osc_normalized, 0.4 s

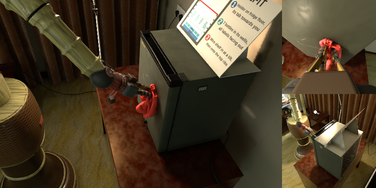R 743 -138 1098, 70 31 -65, 40 -92 -1, 14. Base. Camera 561 -840 1780, 15 71 -69, 98 -17 5

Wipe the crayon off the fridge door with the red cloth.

[0.048, -0.400, -0.041, 0.005, 0.000, 0.000, 0.87, 0.000, 0.000, 0.000]
